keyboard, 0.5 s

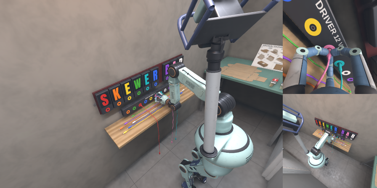R 75 795 1111, -60 6 79, 67 -50 55, 6, tips 0 -12 132, 8 5 132, -9 6 133. Base. Camera 1661, -6 56 83, 99 10 0

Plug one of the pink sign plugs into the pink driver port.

> z6 thumb 0 -29 23 index 32 19 37 middle -33 19 38
